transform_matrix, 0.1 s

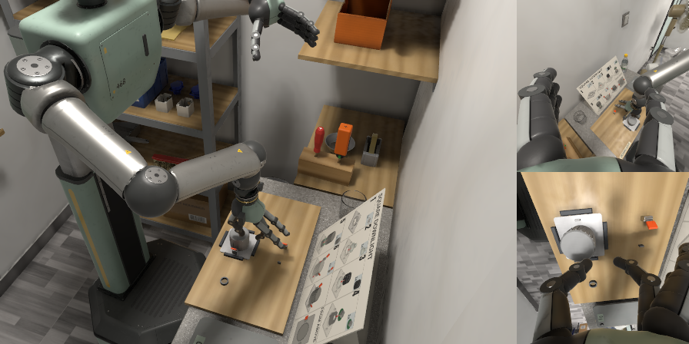R 490 -62 103, 6 1 -100, 100 8 6, 31, tips 0 -25 145, 23 102 129, 0 24 147, -23 101 131. L 493 130 601, 69 -60 -41, -70 -69 -16, 126, tips 0 76 145, 23 -74 147, 0 -74 147, -23 -74 147. Camera 799 -782 1085, -27 68 -69, 92 39 2
right matrix: -0.078 0.995 0.059 0.490 0.997 0.078 0.009 -0.062 0.005 0.059 -0.998 0.103; gripper: 0.031; thumb: 0.000 -0.025 0.145; index: 0.023 0.102 0.129; middle: 0.000 0.024 0.147; ring: -0.023 0.101 0.131
left matrix: 0.189 -0.703 0.686 0.493 -0.399 -0.693 -0.601 0.130 0.897 -0.160 -0.411 0.601; gripper: 0.126; thumb: 0.000 0.076 0.145; index: 0.023 -0.074 0.147; middle: 0.000 -0.074 0.147; ring: -0.023 -0.074 0.147

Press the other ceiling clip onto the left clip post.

right matrix: -0.087 0.995 0.057 0.532 0.996 0.087 0.009 -0.035 0.004 0.058 -0.998 0.112; ring: -0.023 0.102 0.129
left matrix: 0.188 -0.703 0.686 0.494 -0.399 -0.693 -0.601 0.131 0.898 -0.161 -0.410 0.601
